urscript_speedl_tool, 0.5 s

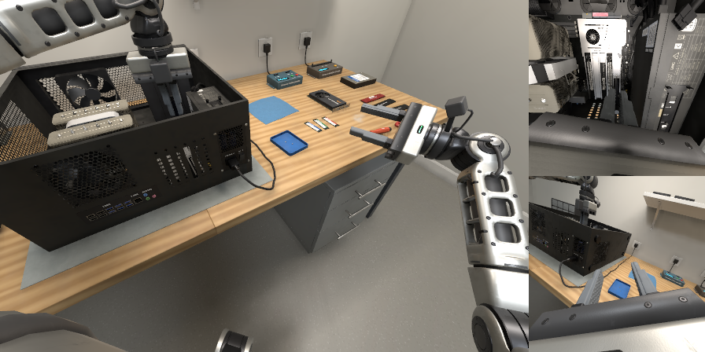R 213 243 409, -83 0 55, 47 -51 72, 50. L -212 245 464, 0 100 0, 95 0 31, 8. Camera 409, 0 72 70, 100 0 0

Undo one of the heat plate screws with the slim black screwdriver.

speedl(in_tool([0.000, 0.000, 0.000, 0.00, 0.00, 0.00]), a=5) # right
rq_move(138) # right
speedl(in_tool([-0.004, 0.006, 0.000, -0.01, -0.01, 2.24]), a=5) # left
rq_move(255) # left
